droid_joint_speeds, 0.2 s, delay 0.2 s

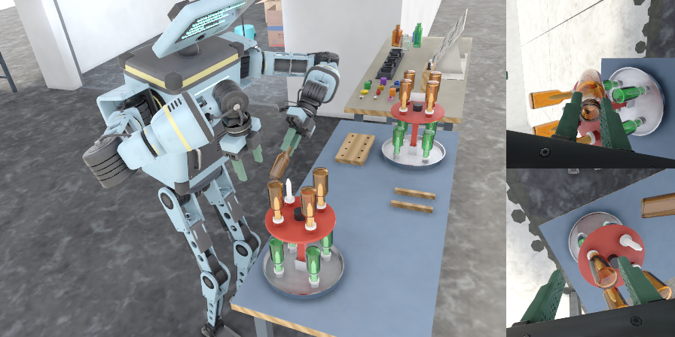R joints 112 51 -79 105 107 -98 55, 433 -233 404, 1 17 -99, -4 98 17, 66. L joints 88 43 -80 117 -77 43 -121, 390 -1 320, 0 -82 -57, 10 56 -82, 22. Torso joints 504. Base. Camera 1043 -931 995, -55 64 -54, 80 59 -11

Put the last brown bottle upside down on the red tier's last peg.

[-0.08, 0.15, 0.30, -0.23, 0.45, 0.20, -0.17, 0.40, -0.34, -0.21, 0.44, -0.24, 0.46, -0.25, -0.45, 1.00, 0.000, 0.000, 0.000, 0.00]
